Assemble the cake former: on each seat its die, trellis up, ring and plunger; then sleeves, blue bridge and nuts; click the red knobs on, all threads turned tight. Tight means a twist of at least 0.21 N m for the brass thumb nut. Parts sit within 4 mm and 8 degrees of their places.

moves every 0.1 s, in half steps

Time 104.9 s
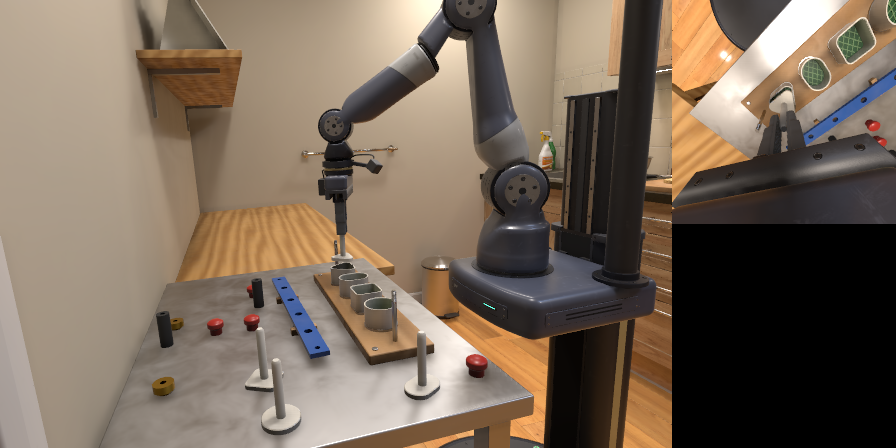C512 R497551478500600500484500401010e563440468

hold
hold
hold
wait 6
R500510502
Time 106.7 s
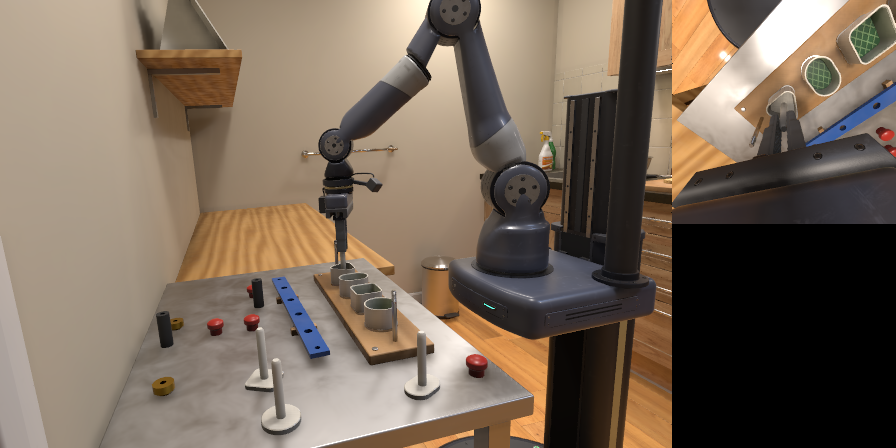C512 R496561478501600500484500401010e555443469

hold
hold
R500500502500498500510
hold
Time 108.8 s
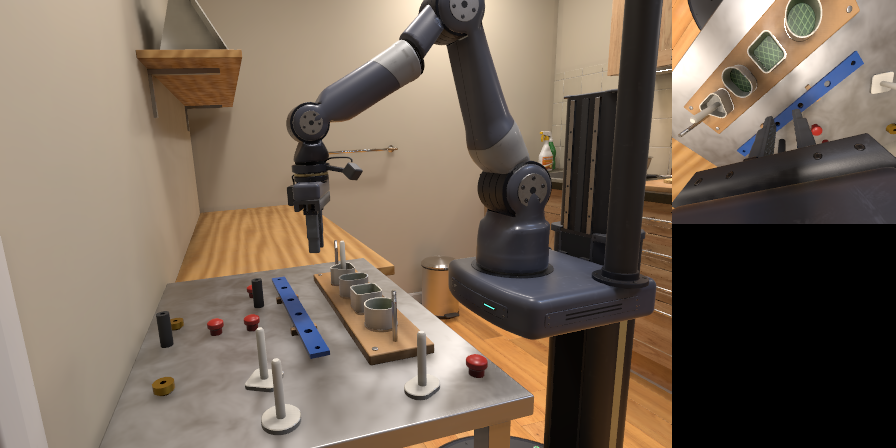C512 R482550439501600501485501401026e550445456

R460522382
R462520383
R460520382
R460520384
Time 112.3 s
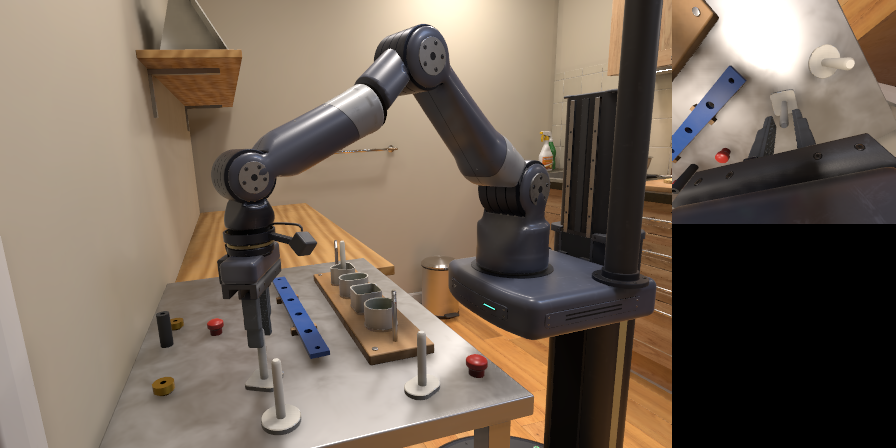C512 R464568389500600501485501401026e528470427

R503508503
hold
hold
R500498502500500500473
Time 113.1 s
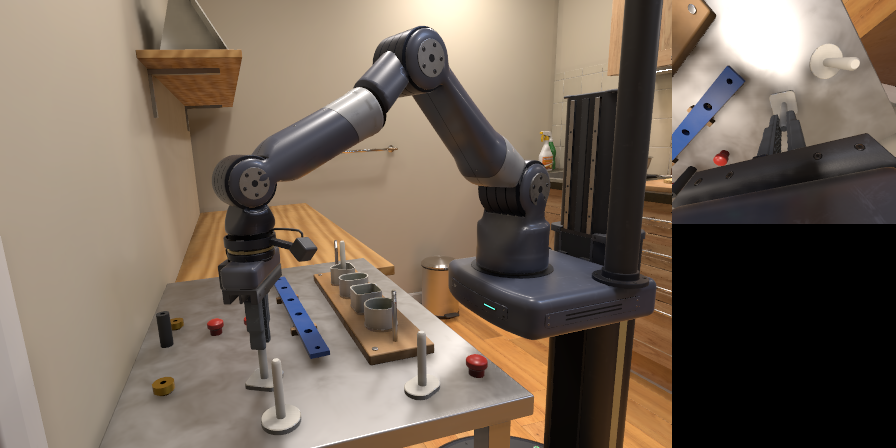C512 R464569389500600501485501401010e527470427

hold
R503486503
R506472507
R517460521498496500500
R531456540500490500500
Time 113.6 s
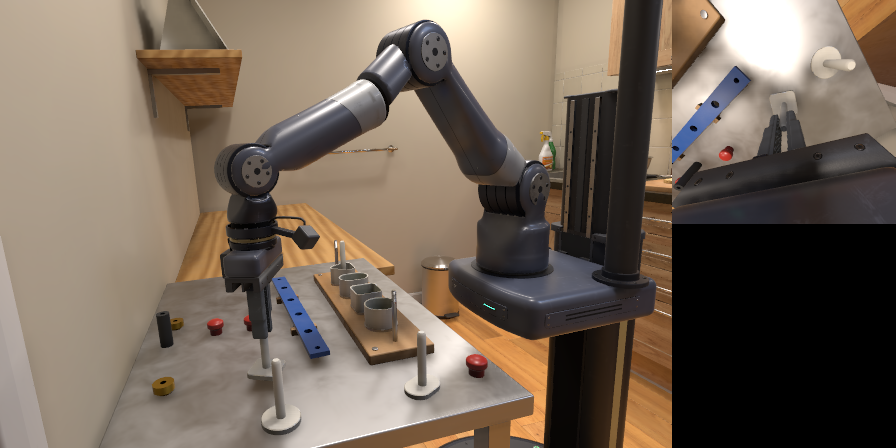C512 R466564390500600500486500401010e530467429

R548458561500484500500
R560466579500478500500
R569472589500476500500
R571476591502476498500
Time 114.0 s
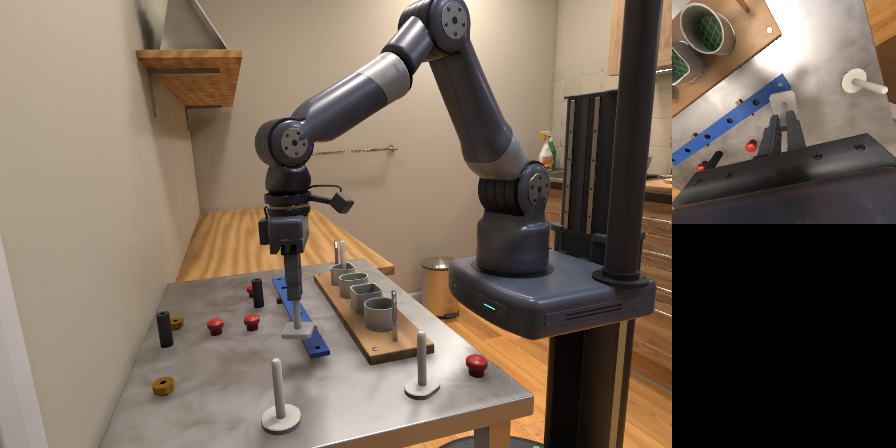C512 R478557406500600500501500400010e541453440

R571476591502476498500
R571474591502476500500
R569474589502476500500
R569476589502476500500
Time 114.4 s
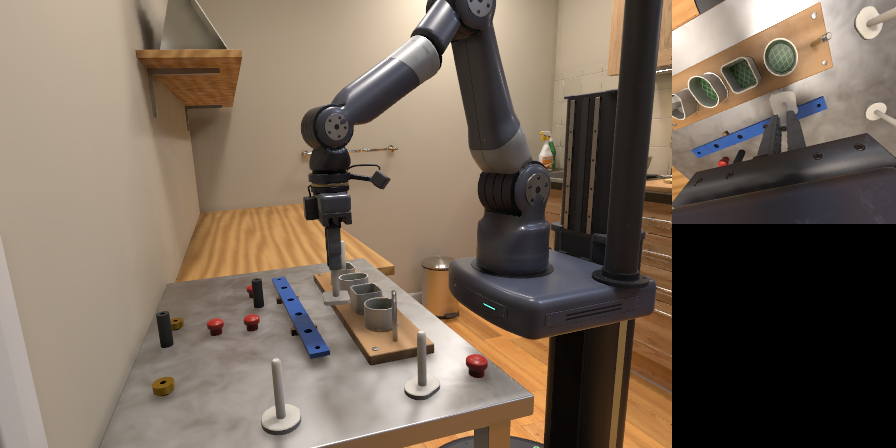C512 R494552425500600500519500402010e556443451

R563484582500478498500
R554490568500482498500
R535498546502488500500
R518504527502494500500
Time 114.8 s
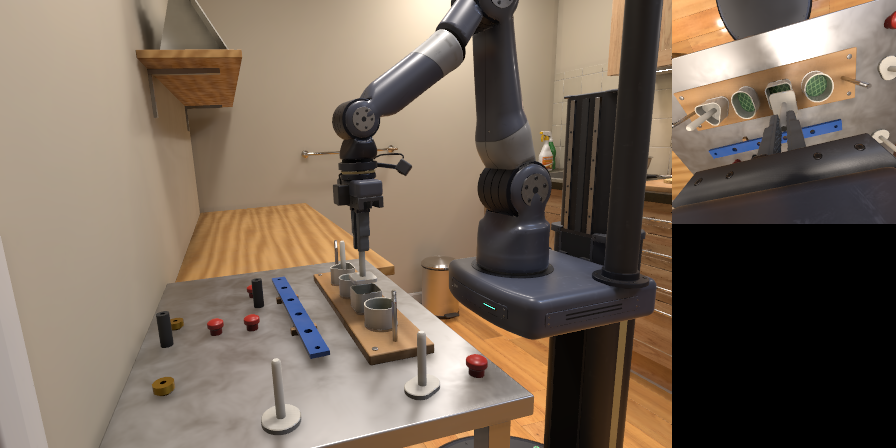C512 R505550438500600500531500405010e568439459

R506504511
hold
hold
R500500500500498500500
hold
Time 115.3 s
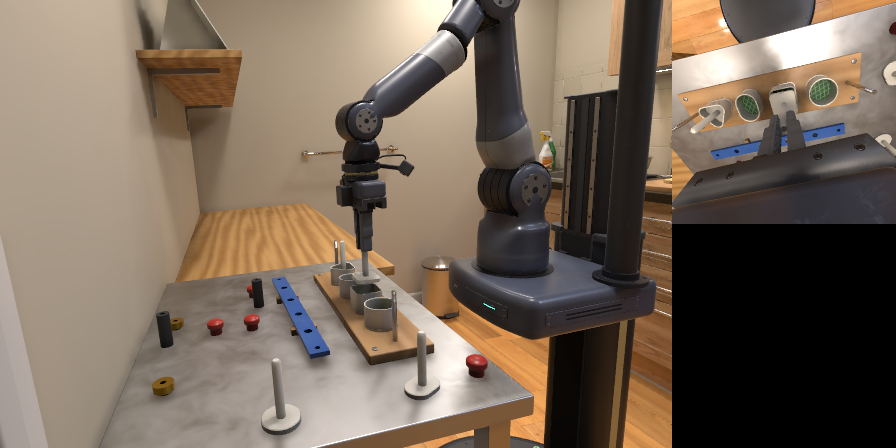C512 R506550440500600501533500406010e569439459

hold
R500498502
hold
hold
hold
hold
hold
R500500500
hold
hold
R500500502
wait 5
R498510500
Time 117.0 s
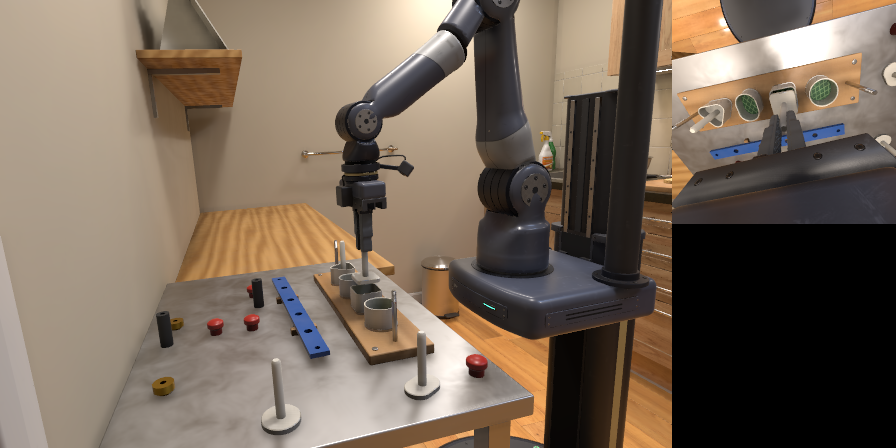C512 R506551440500600501534500406010e569439459

R498518500
R500522500
R500522500
R500526502
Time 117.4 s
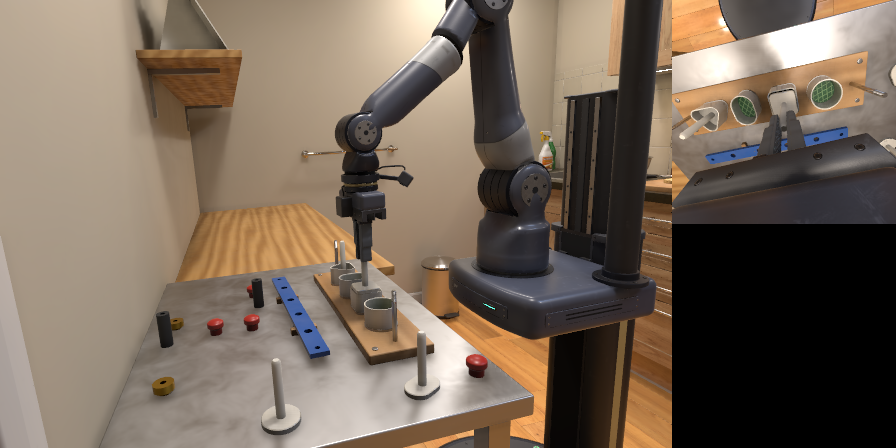C512 R506556440501600501534500406010e565440458

R500528502
R500526502
R502522500
R502510500
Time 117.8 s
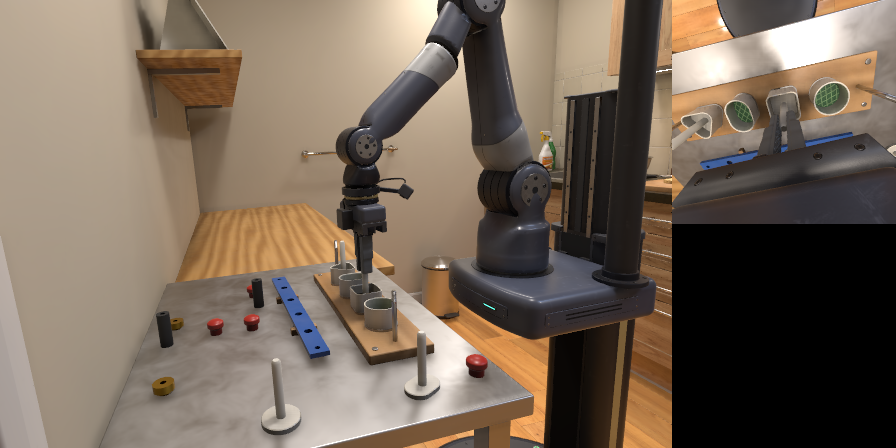C512 R506561440501600501533500406010e561441457

R500502502
R500500502
hold
R500500502500500500510
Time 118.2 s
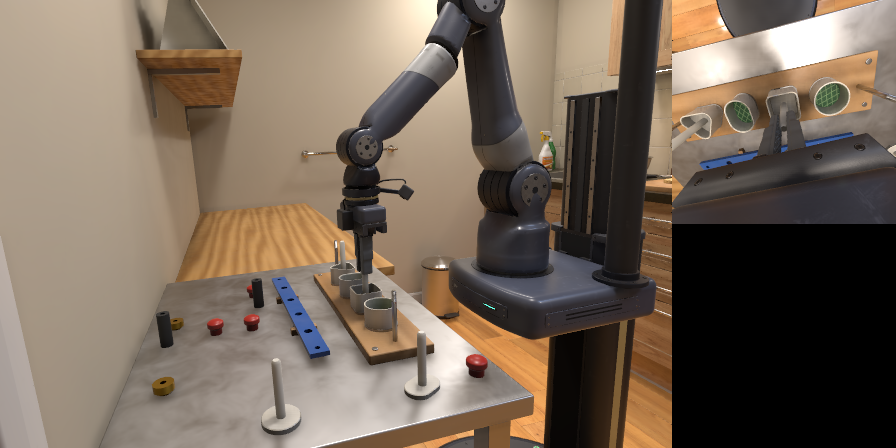C512 R506561440500600501533500406010e561441457

hold
hold
hold
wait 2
R500486500
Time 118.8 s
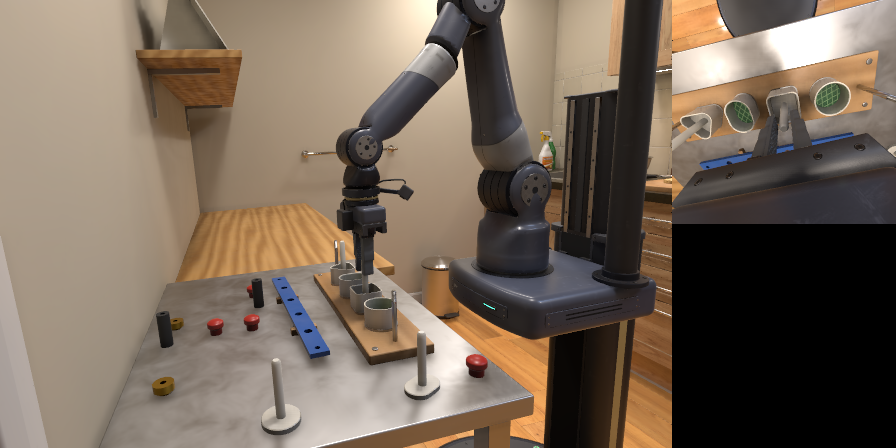C512 R506561440501600501534500406020e561441457

R500468500
R502444498
R504430491
R510442469500496500500
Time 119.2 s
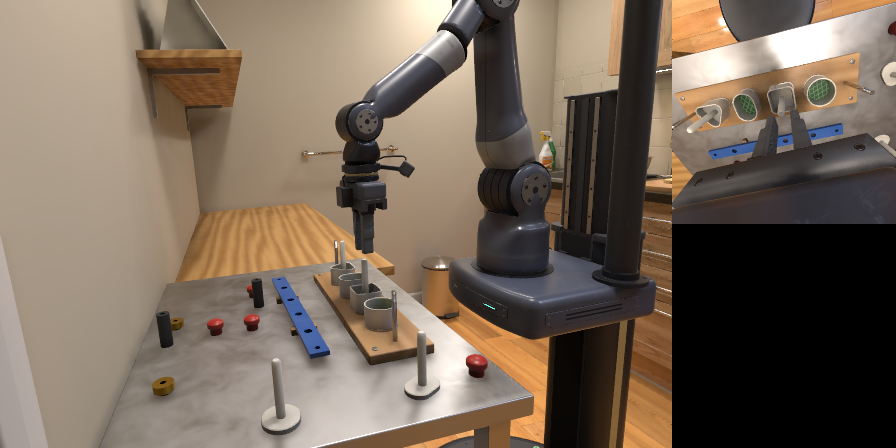C512 R506549438500600500534500406020e568439459

R514466444500490500500
R520496416500486500500
R526518396500482500506
R528528387498482500500
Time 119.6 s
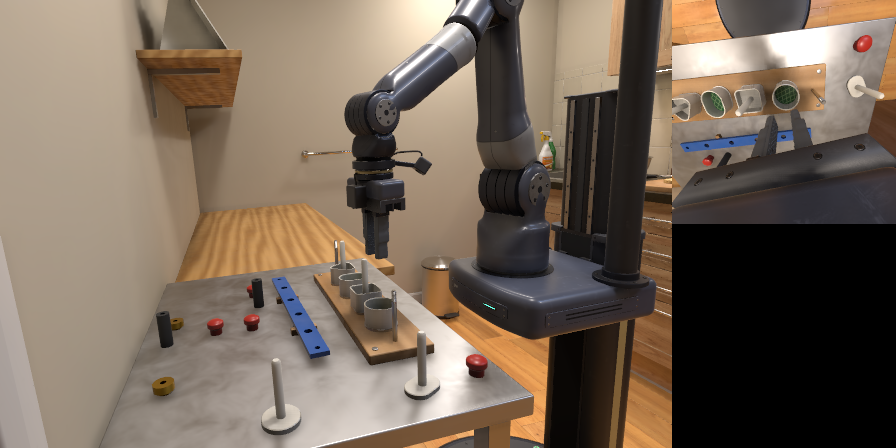C512 R511549419500600501544501410026e569439455

R528528387498482500500
R528528387498482498500
R528530385498480498500
R528528394498482500500
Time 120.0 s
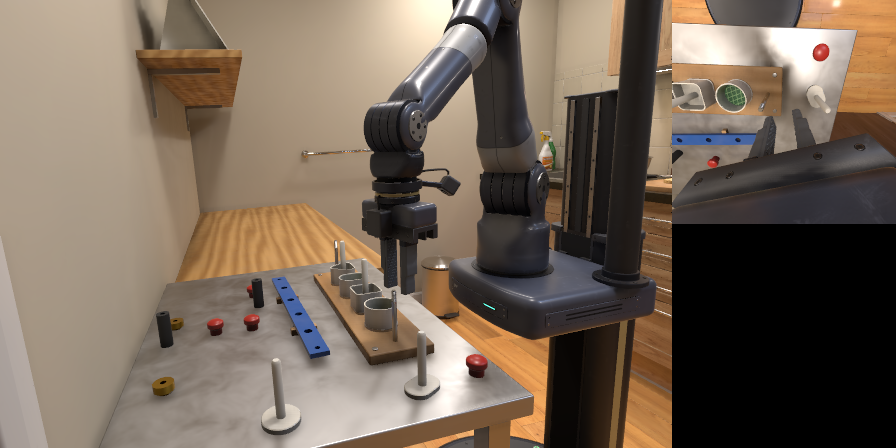C512 R516555394500600501556501417026e563443442

R525526400498484500500
R519518426498488498500
R512512452498492498500
R505506478498496500500
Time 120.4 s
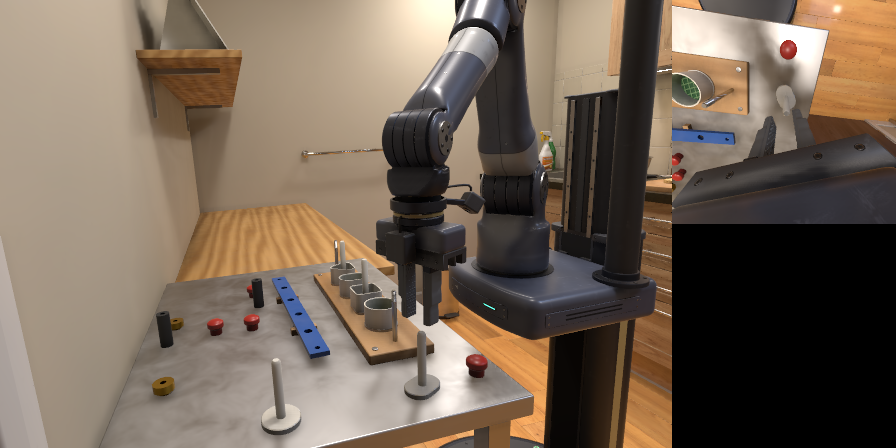C512 R520559379500600500563500422026e561448431

hold
hold
hold
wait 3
R500512502
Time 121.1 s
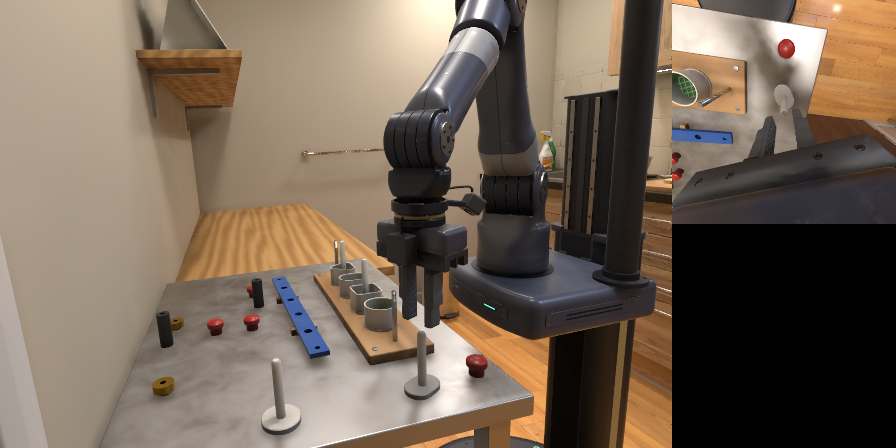C512 R520559379500600500563500422026e561448431

R500526502
R501536504
R501540504
R500532502
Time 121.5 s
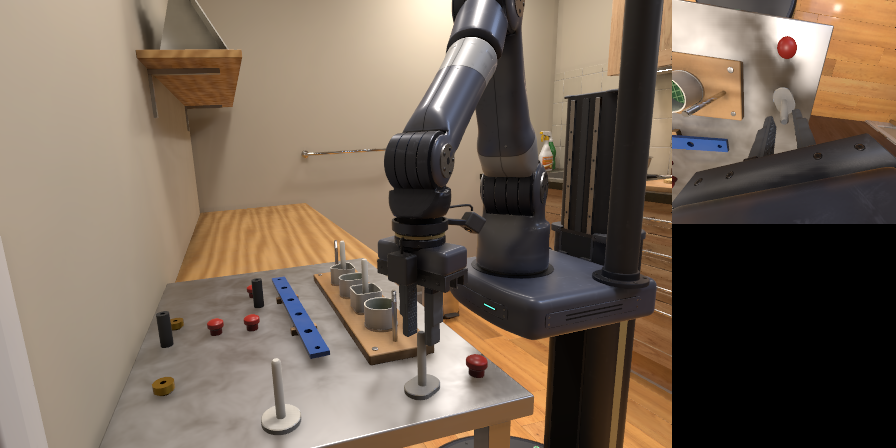C512 R520566379500600500563500422026e558450428

R500520502
R500508502
hold
hold
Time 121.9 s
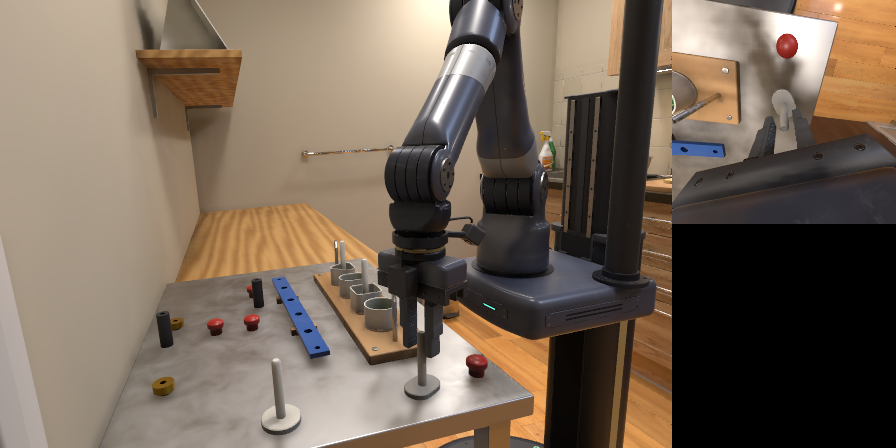C512 R520569379500600500563500422026e557451426

R500498502500500500473
hold
hold
hold
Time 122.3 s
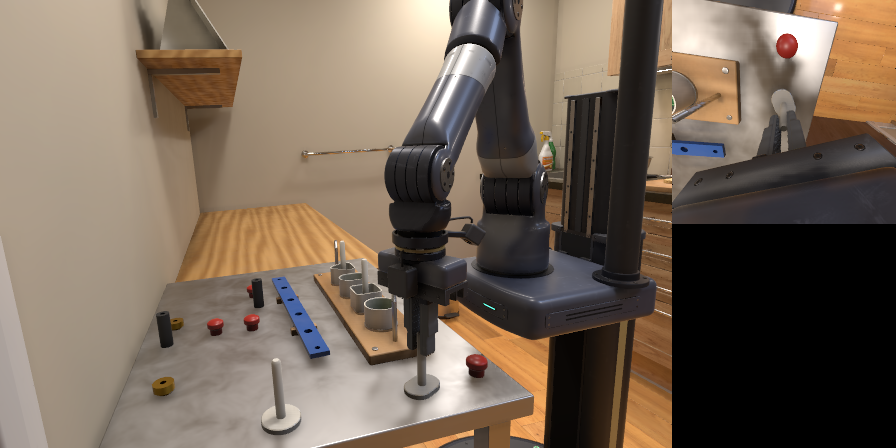C512 R520569379500600500563500422011e557451426

hold
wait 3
R501484504
R501466504
R500442502
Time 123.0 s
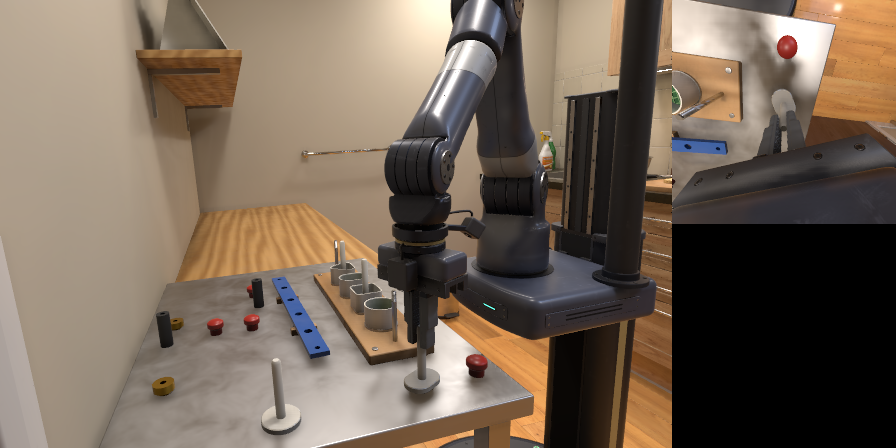C512 R520567379500600500563500422010e558450428

R500420502
R501408504
R500408508
R493422526502504500500
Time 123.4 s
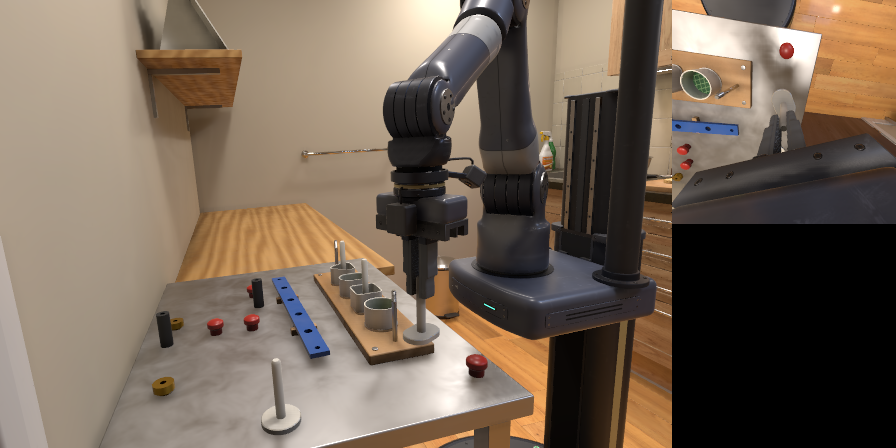C512 R520550380500600500563500422010e565445436

R487438552502508500500
R479464580500514500500
R474482604500518500500
R472492615500520500500
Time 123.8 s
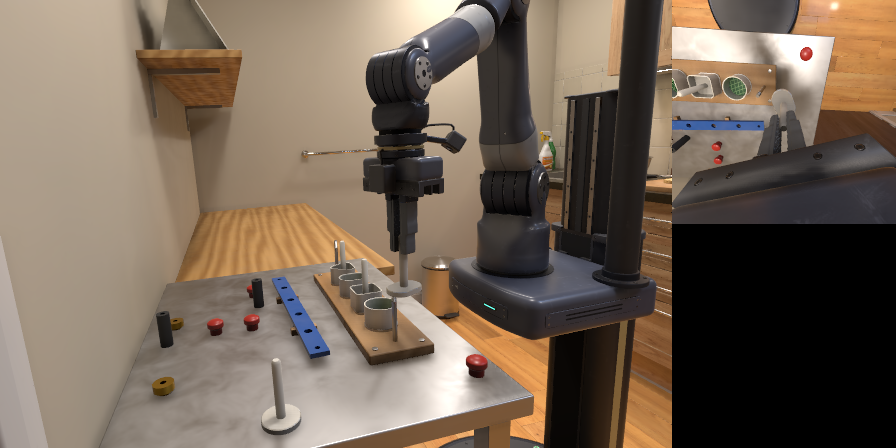C512 R516539396500600500555500417010e569440448

R471494619500522500500
R471494619500522500500
R471494619502520500500
R470494621502520502500
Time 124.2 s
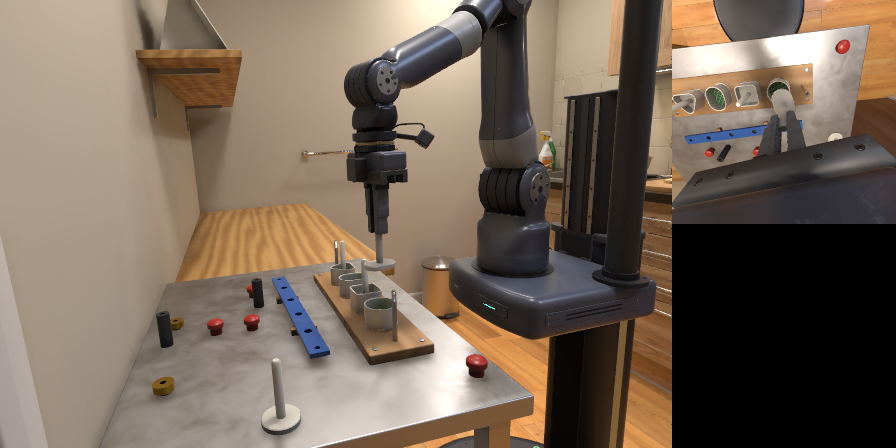C512 R510537421501600499541499409010e574438458

R470494621502522502500
R470496621502522500500
R470498615502520500500
R475510600502518502500
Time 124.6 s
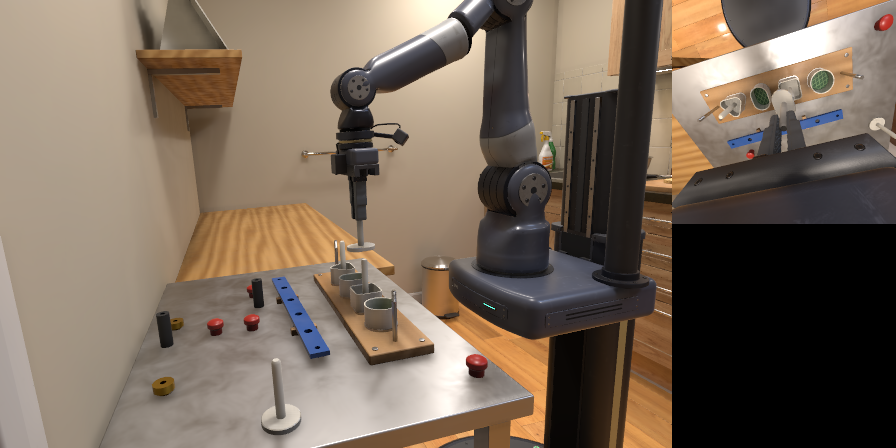C512 R504536447501600499526499403010e576438463

R480526578502514502500
R487548550502508500500
R493562522502504500500
R498556509
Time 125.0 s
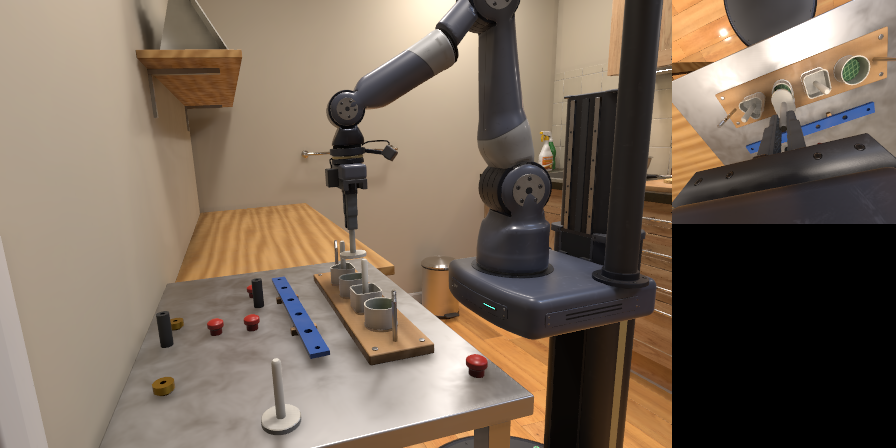C512 R501544459501600500519500402010e570439464

R500536502
R502516500
R500504500
hold
hold
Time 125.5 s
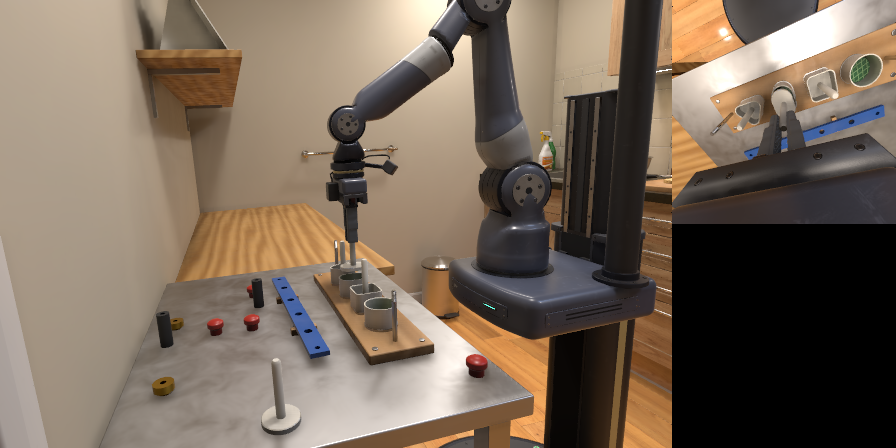C512 R501551459500600501519500402010e566439464

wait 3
R500510500
R500518500498498502500
R500522500
R502522500
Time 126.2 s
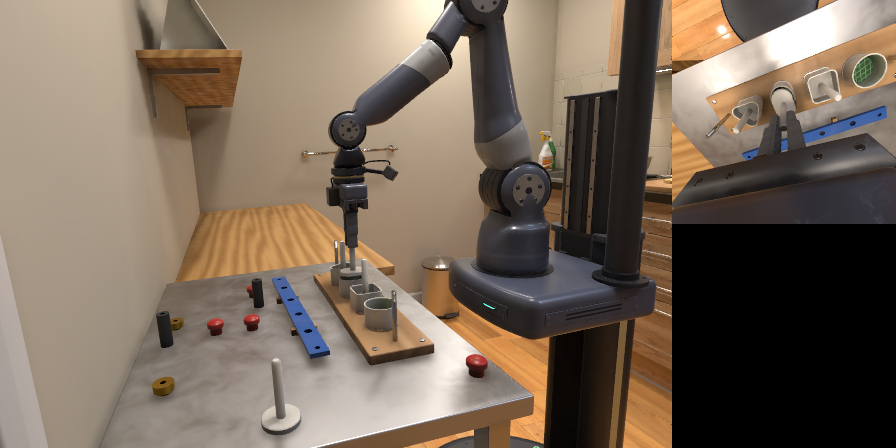C512 R501554459499600500520500402010e565440463

R500526500
R500528502
R500526502
R502522500
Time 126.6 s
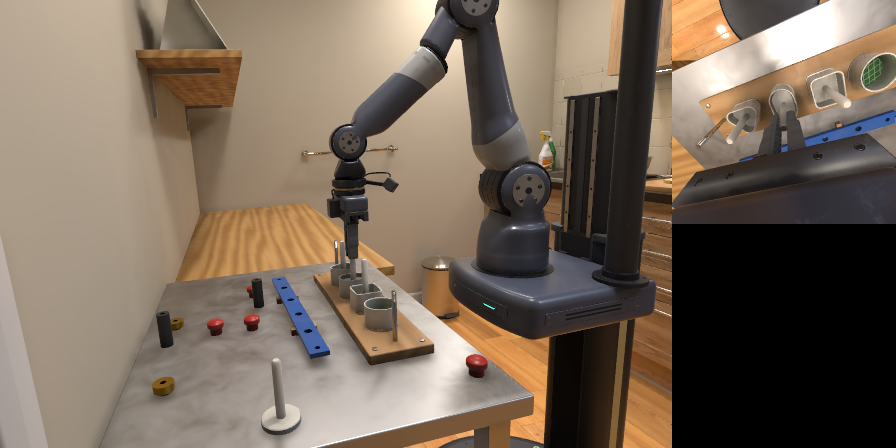C512 R501560459499600500520500402010e560441463

R502512500
hold
R500500502
hold
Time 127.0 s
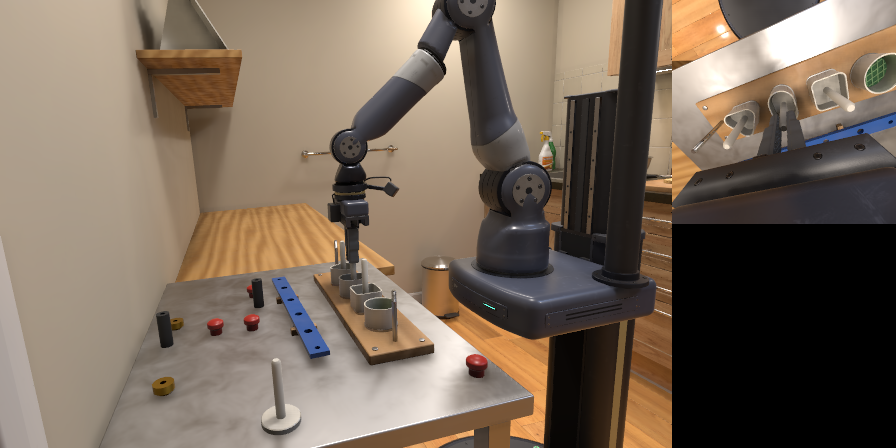C512 R501561459499600500520500402010e559441463

R500500502500500500510
hold
R500500500
hold
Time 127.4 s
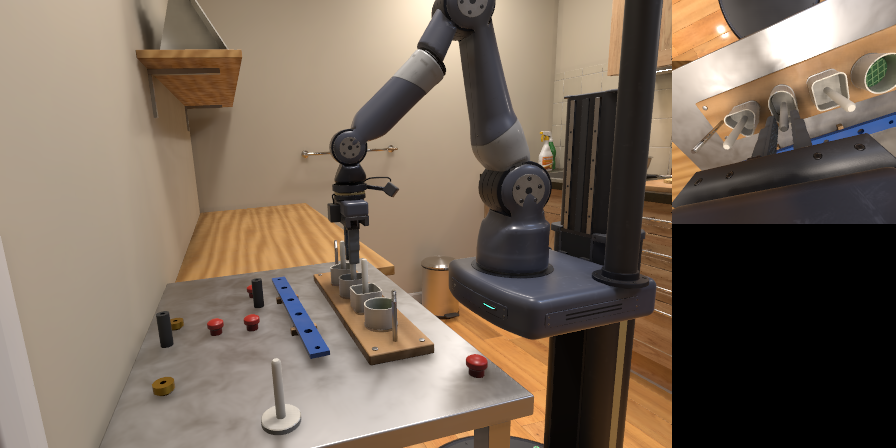C512 R501562459499600500520500402020e559441463

hold
hold
R500486502
R500470502
R500448498
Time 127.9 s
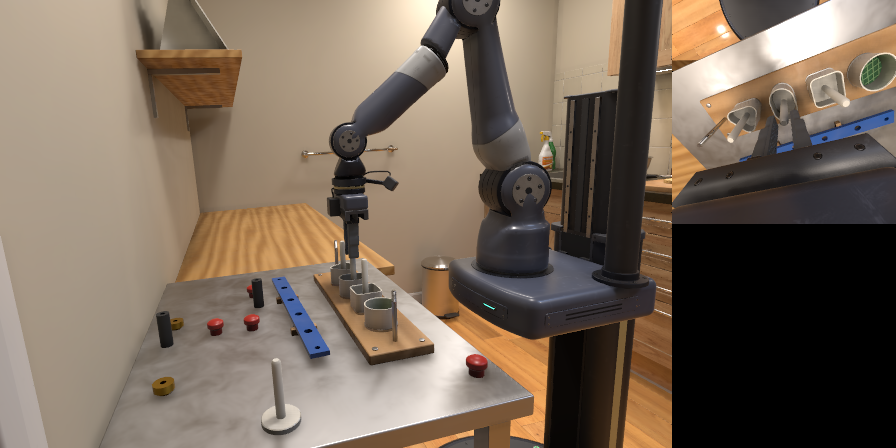C512 R501557459499600500520500402020e561441463

R498432492
R494440475500498500500
R487458452500496498500
R479484425500494498500
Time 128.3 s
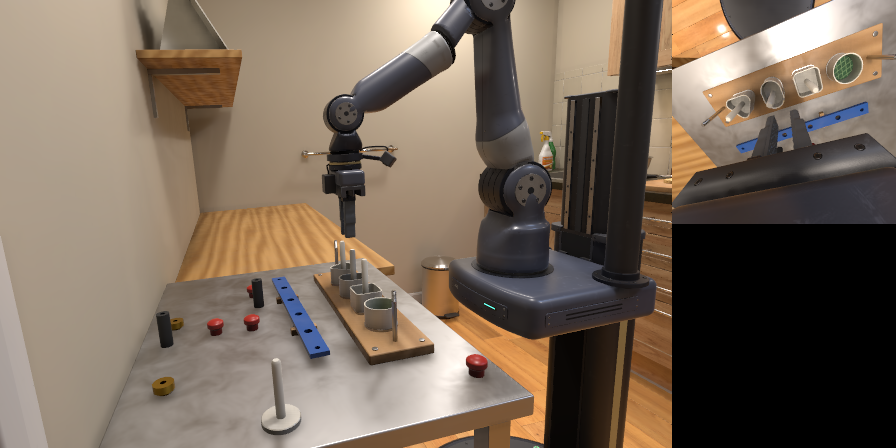C512 R499546451500600500522500402020e568439462

R473506404500492500506
R468516392500490500500
R467518388500490500500
R470518390498490500500
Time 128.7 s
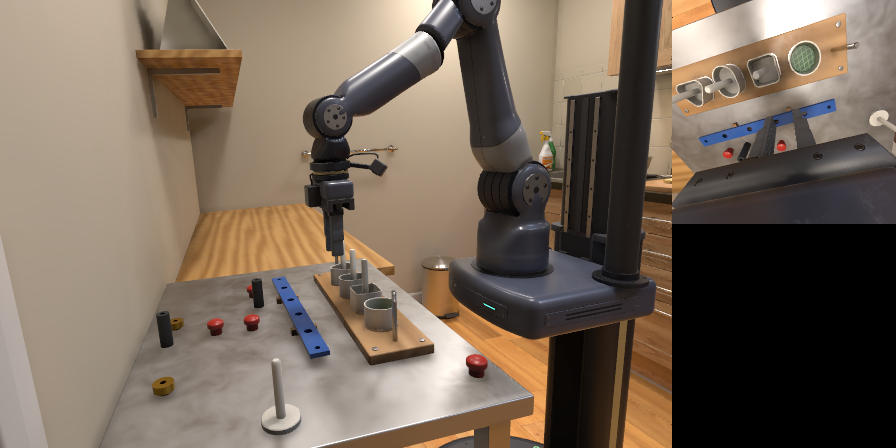C512 R492548431500600501528501404026e558442454

R470518390498490500500
R470518390498490500500
R470518390498490500500
R470518390498490500500
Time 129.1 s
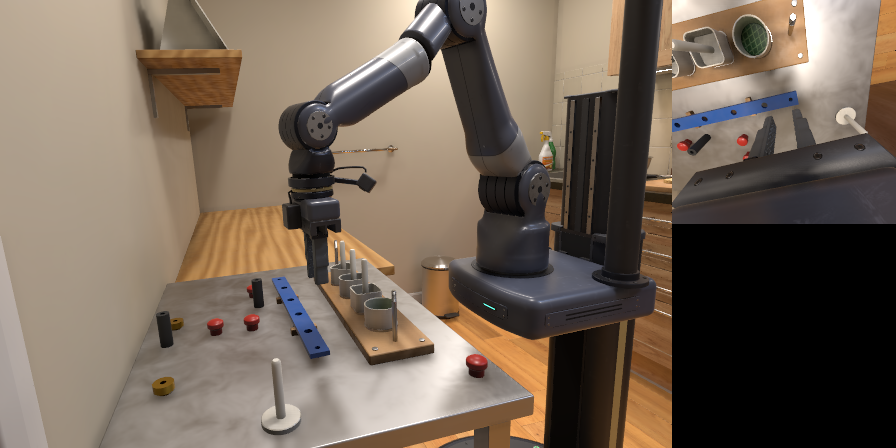C512 R484553404500600501536501407026e548449442

R468518390498492500500
R468516390498492500500
R470516394498490500500
R471516398498490500500
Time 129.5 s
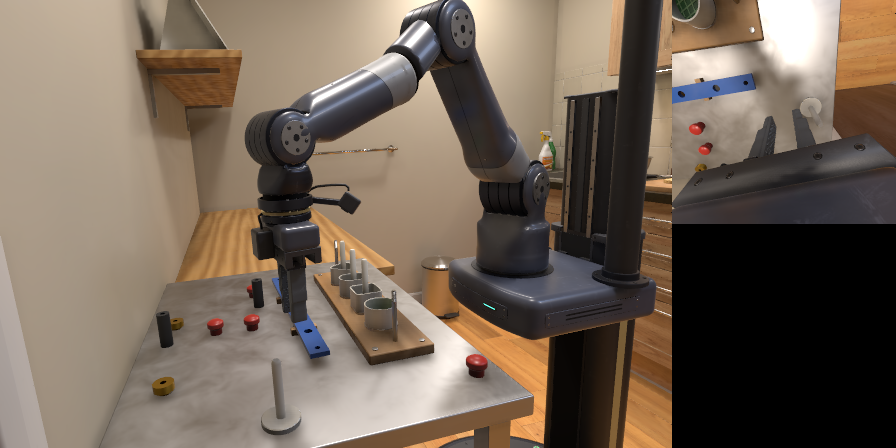C512 R477557380500600500542500409026e539460428

R473516408500492500500
R481510433500494500500
R489506459498496500500
R496500482
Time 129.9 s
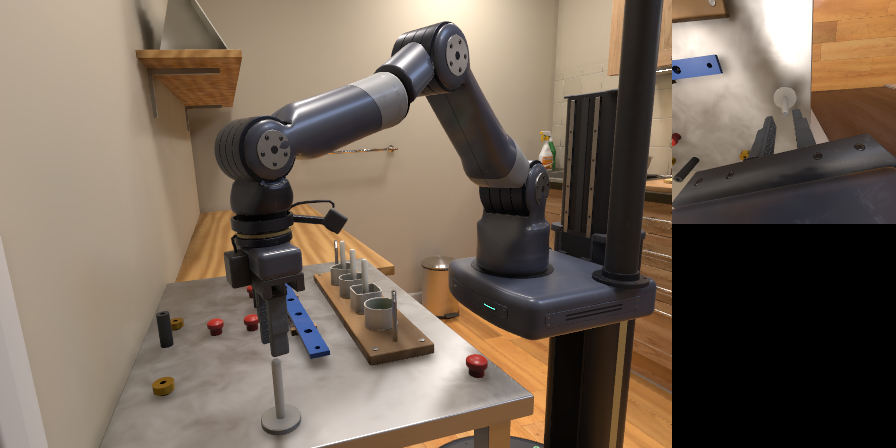C512 R473559366501600501546500411026e533471418

hold
R500498502
hold
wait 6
R503496503
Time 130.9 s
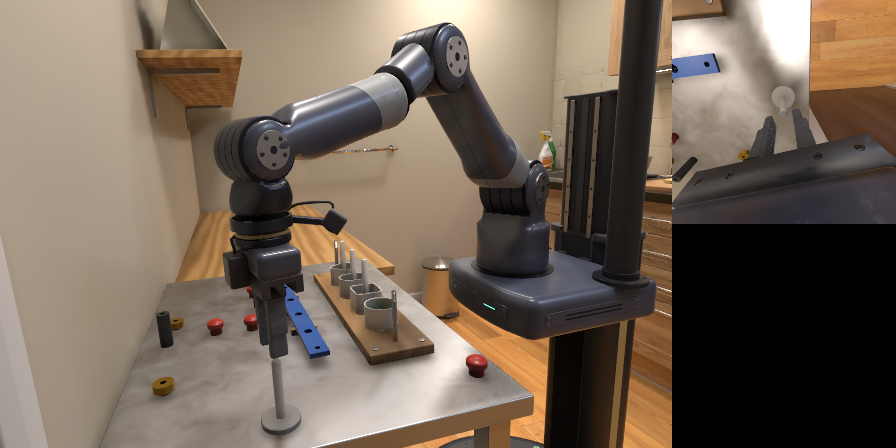C512 R473559366500600500546500411026e533472418

hold
hold
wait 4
R501510504
R501524504
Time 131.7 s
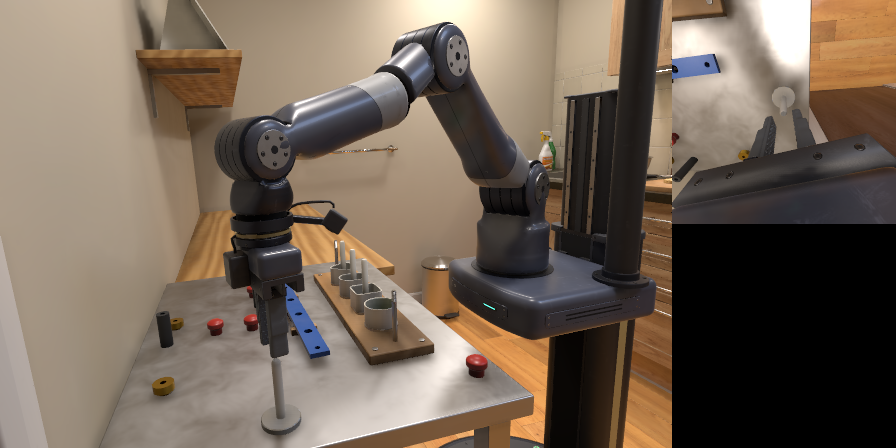C512 R473560366500600500546500411026e533472418

R501538504
R501540504
R501532504
R500518502
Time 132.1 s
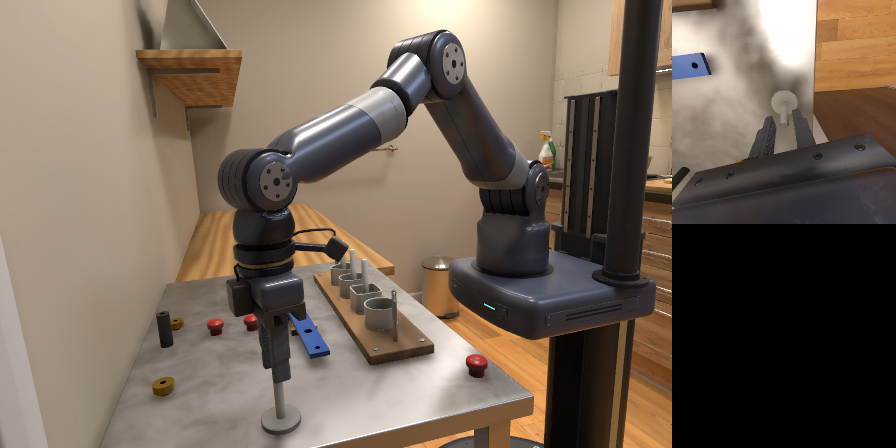C512 R473568366501600500546500411026e532475416

R502508502
hold
R501498504
R501498504500500502473
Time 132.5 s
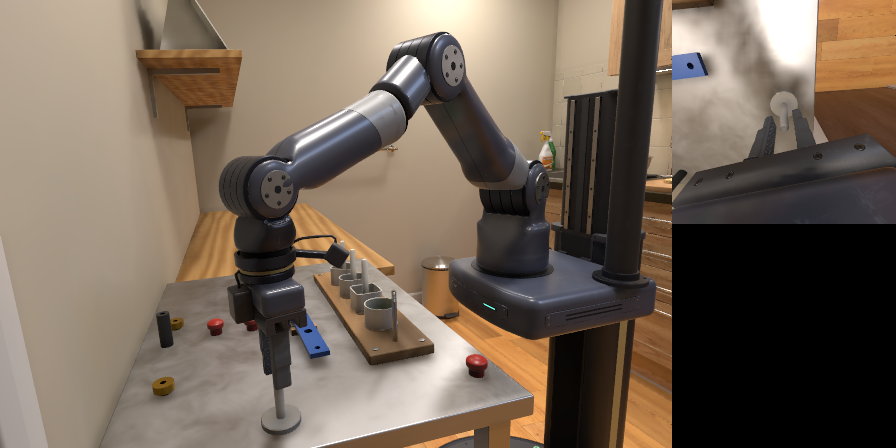C512 R473569366500600500546500411026e531475416

hold
hold
hold
hold
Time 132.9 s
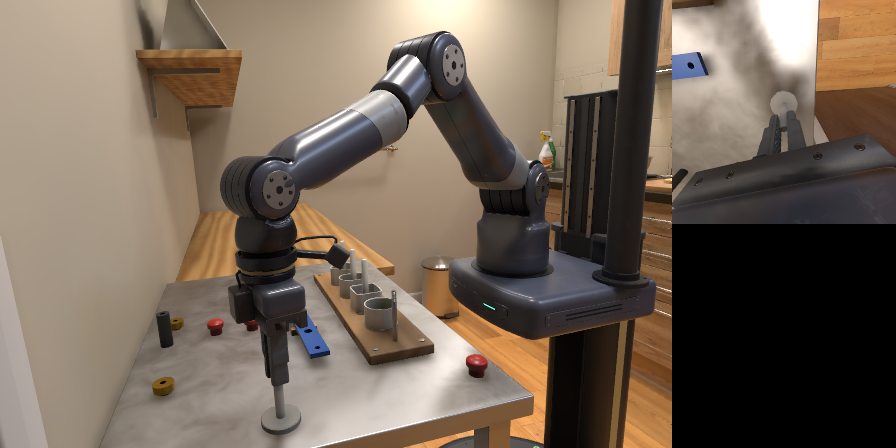C512 R473569366500600501546501411011e531475416

hold
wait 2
R501486504
R504472507
R515460523
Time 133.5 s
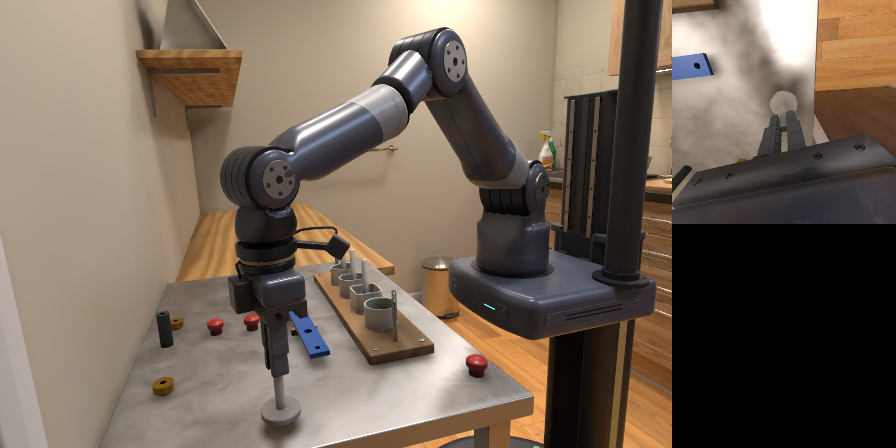C512 R473567367500600501546501411011e532474417

R530454543
R543458566
R555468584
R562472593
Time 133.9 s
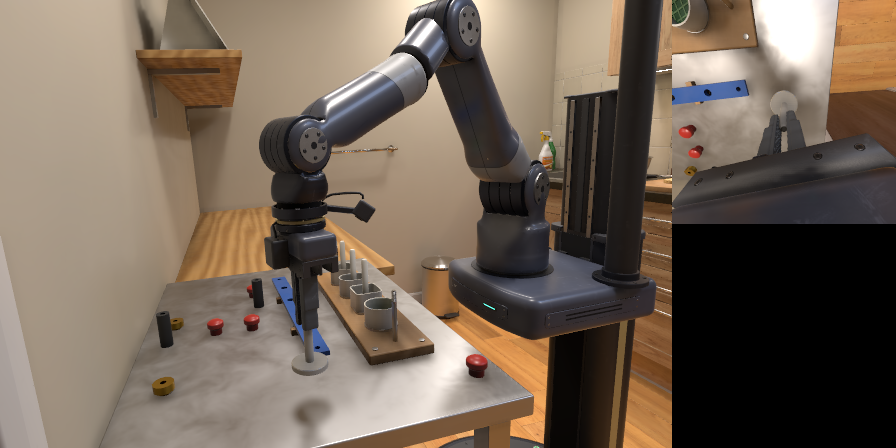C512 R484558382499600500546500411011e540460426

R562474595
R564474596
R565474598
R564476596
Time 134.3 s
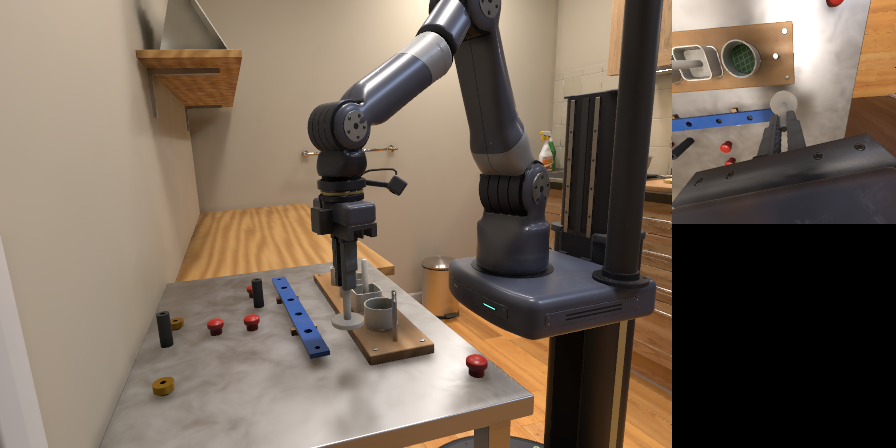C512 R498553403499600500546500411011e553447440

R564478594
R556482586
R547490574
R532498550
